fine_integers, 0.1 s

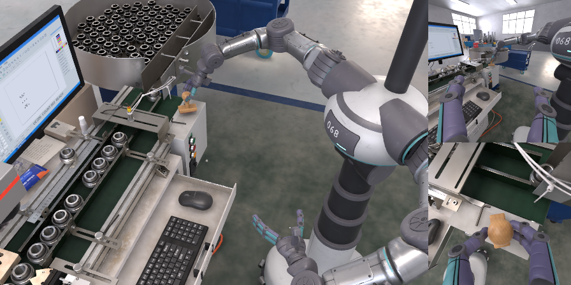R 306 -507 900, 49 -16 -86, -31 -95 0, 24, tips 0 -18 96, 8 17 97, -8 18 97. L 353 115 1036, -20 -98 -7, -98 21 -7, 83, tips 0 50 96, 8 -49 97, -8 -49 97. Camera 675 498 1743, -30 -64 -71, -90 43 -1
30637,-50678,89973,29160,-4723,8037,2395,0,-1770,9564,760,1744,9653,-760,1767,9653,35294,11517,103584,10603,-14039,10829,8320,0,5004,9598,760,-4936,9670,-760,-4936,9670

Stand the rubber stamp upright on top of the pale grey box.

30642,-50680,89763,29161,-4729,8035,896,0,-403,9076,760,594,9282,-760,620,9284,35290,11523,103585,10601,-14040,10832,8320,0,5004,9598,760,-4936,9670,-760,-4936,9670
